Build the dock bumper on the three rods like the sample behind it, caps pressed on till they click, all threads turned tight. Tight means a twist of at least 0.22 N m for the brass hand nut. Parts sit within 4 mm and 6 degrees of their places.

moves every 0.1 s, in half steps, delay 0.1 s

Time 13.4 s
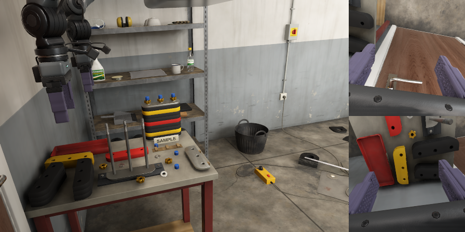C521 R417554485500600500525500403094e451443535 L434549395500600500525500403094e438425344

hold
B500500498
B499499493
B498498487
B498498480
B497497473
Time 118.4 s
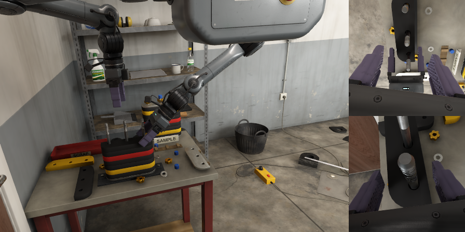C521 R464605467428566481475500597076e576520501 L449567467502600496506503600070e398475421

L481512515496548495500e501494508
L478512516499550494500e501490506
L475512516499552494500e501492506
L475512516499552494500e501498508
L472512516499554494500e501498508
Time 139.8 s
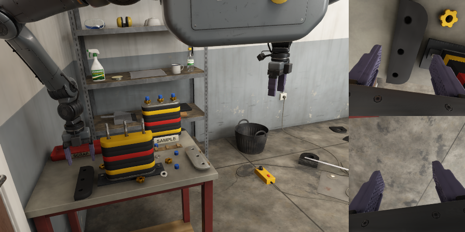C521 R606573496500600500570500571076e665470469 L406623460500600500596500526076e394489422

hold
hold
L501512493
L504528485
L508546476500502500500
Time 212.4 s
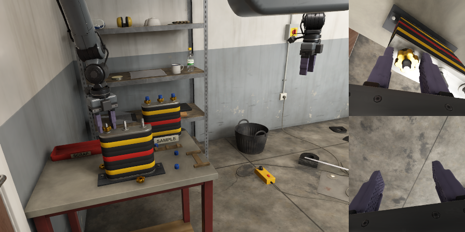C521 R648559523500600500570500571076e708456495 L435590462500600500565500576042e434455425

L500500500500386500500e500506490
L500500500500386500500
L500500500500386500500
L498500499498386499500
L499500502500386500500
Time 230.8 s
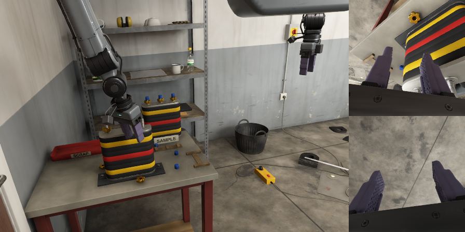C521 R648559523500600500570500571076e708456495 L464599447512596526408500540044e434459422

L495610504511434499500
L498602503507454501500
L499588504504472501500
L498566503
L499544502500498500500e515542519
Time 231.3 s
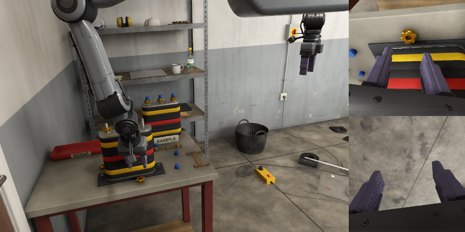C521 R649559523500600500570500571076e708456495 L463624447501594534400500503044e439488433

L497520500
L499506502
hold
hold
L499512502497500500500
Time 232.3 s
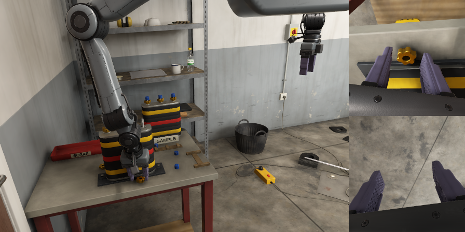C521 R649559523500600500570500571076e708456495 L463638449501597525400500502044e443498439

L500522503
L500512500500500500460
L499504502500500500460
L499500502500500500460
hold
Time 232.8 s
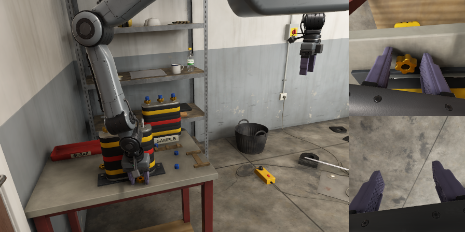C521 R648559523500600500570500571076e708456495 L463642450501597524400500502039e445500440

L500500500500500500461
hold
L501498498
L500492497
L499480494500498500500
L498456493500494500500
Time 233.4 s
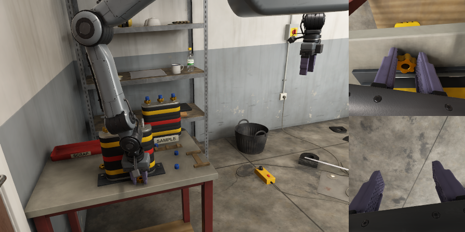C521 R649559523500600500570500571076e708456495 L463640449500597524400500502031e444499439

L498432493500486500500e470440487
L496406495500476500500
L498388493500466500500
L496378495500456500500
L498374499501452498500
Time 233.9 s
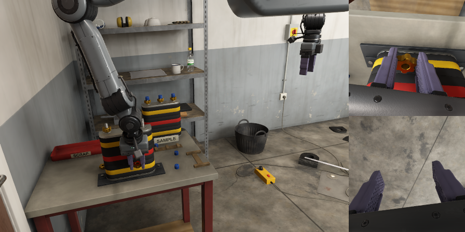C521 R648559523500600500570500571076e708456495 L462616447495597523402499480031e435475430

L496372502501450498500
L494376505500448500500
L488392519500448500500
L481414534500450500500e515434451
L472444552500452500500
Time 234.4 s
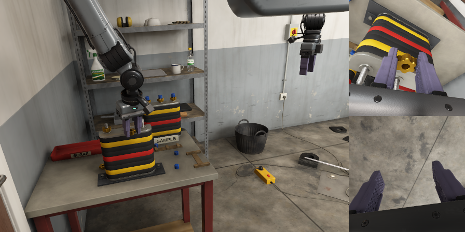C521 R648559523500600500570500571076e708456495 L460584450485597519423500436031e436448415

L468472564500456500500
L469492559500466500500
L475504549500476500500
L485510529500488500500
L496510512500496500500
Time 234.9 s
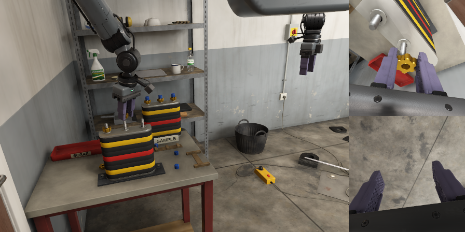C521 R648559523500600500570500571076e708456495 L453579465480597513447500415031e435452418

L499506502
hold
hold
hold
L500502500
L500504500
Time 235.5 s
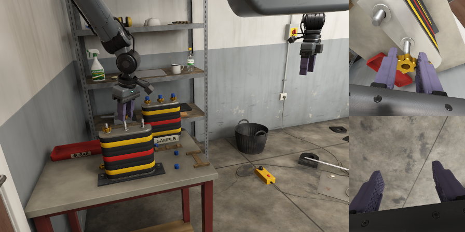C521 R648559523500600500570500571076e708456495 L453580465480597513448500415031e435453419

L502506501
L500508500
L501510498
L501512498
L500510500
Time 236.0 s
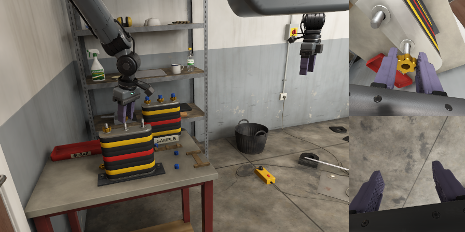C521 R648559523500600500570500571076e708456495 L453582465480597513448500415031e434455420

L500510500
L500510500
L500510500
L500510500
L500510500
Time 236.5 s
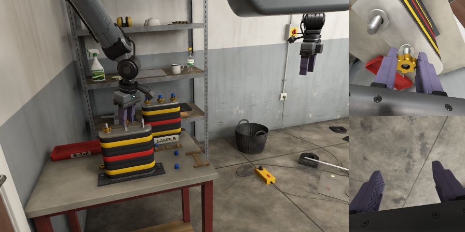C521 R648559523500600500570500571076e708456495 L453586465480597513448500415031e434457422

L500510500
L500510500
L500510500
L499506502
L500500500
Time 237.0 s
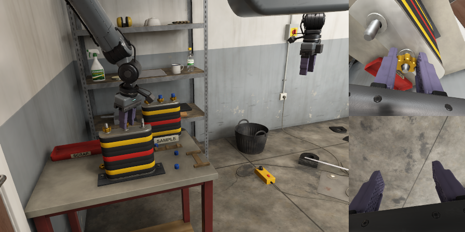C521 R648559523500600500570500571076e708456495 L453588465480597513448500415031e434458423

hold
hold
hold
hold
hold
L499500502500500500511
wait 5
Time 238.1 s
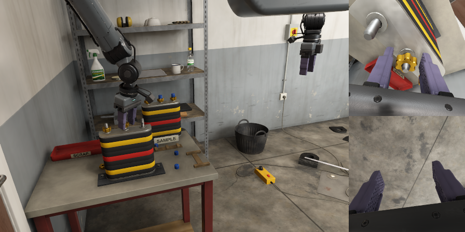C521 R648559523500600500570500571076e708456495 L453588465479597513448500415042e434458423

L500500500498500499500
L497502500493500489500
L493504502487500477500
L491504505484500472500
L492502504484500475500
L496502502489500484500
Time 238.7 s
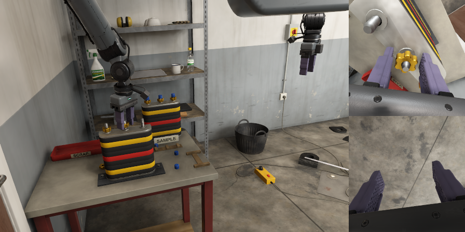C521 R648559523500600500570500571076e708456495 L452589466496600503448500415042e434459424

L500500500496500495460
L500500500500500500460
L500500500500500500460
L500500500500500500465
hold
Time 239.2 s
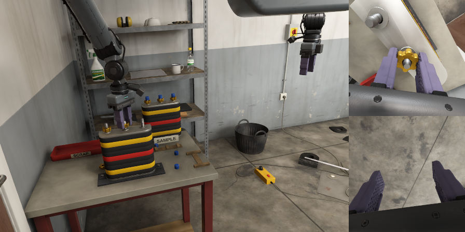C521 R648559523500600500570500571076e708456495 L451589466500600500448500415031e434459425

hold
hold
L500500500500508500500
L500500500500520500500
L500500500500548500500
L500500500500578500500
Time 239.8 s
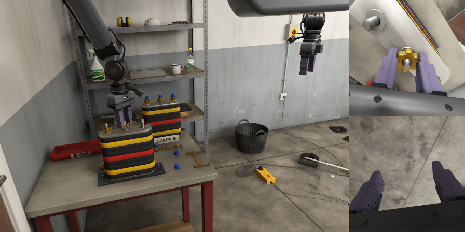C521 R648559523500600500570500571076e708456495 L451589466500600500433500426031e434459425

L500500500500596500500
L500500500500604500500
L500500500500608500500
L498500499500608500500
L498500499500608500500
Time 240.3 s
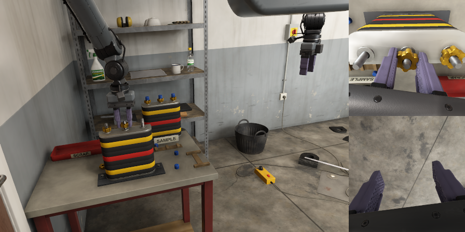C521 R648559523500600500570500571076e708456495 L451589466500600500401500515031e434459425

L498500499500610500500
L498500499500610500500
L498500499500608500500
L498500499500608500500
L498500499500608500500
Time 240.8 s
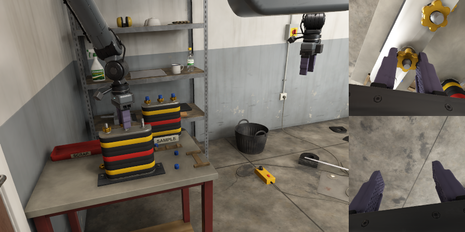C521 R649559523500600500570500571076e708456495 L451589466500600500463500593031e434458426

L498500499500610500500
L498500499500610500500
L498500499500608500500
L498500499500608500500
L500500500500608500500
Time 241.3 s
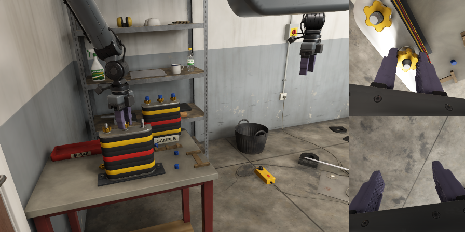C521 R649559523500600500570500571076e708456495 L451589466500600500562500579031e434458426

Re502500501 L500500500500608500500e501504496
L500500500500610500500
L500500500500610500500
L500500500500608500500
L500500500500608500500
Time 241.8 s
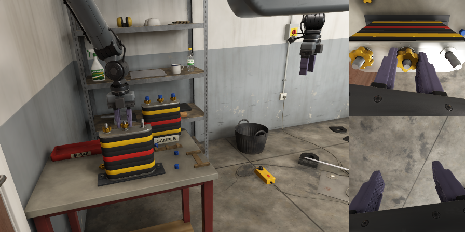C521 R648559523500600500570500571076e708456495 L451589466500600500599500487031e434458426

L500500500500608500500
L500500500500608500500
L500500500500610500500
L500500500500602500511
L500500500500562500500
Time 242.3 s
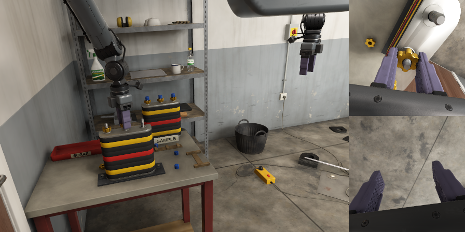C521 R648559523500600500570500571076e708456495 L451589466500600500541500409031e434458426

hold
L500500500500504500500
hold
hold
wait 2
L500500500500450500500
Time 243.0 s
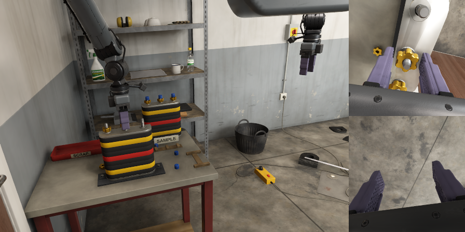C521 R648559523500600500570500571076e708456495 L451589466500600500532500405042e434458426

L500500500500402500500
L500500500500388500500
L500500500500386500500
L500500500500386500500
L500500500500386500500
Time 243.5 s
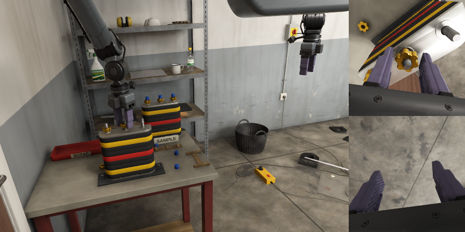C521 R648559523500600500570500571076e708456495 L451589466500600500594500467042e434458426

L500500500500386500500
L500500500500388500500
Re502500501 L500500500500386500500e501506493
L500500500500386500500
L500500500500386500500
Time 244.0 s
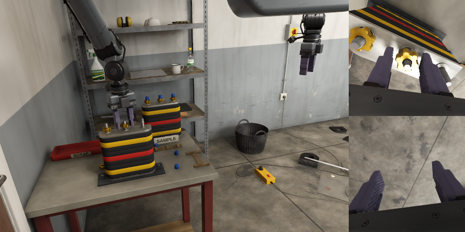C521 R648559523500600500570500571076e708456495 L451589466500600500573500568042e434459426

L500500497500386500500
L500500500500386500500
L500500500500386500500
L499500502500386500500
L500500500500386500500
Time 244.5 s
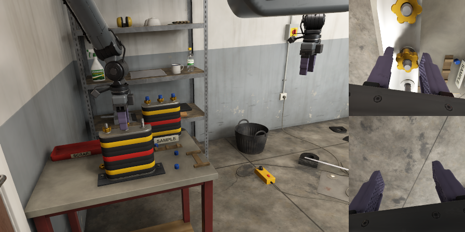C521 R648559523500600500570500571076e708456495 L451589466500600500473500596042e434459426

L500500500500388500500
L500500500500388500500
L500500500500386500500
L500500500500386500500
L502500501500386500500
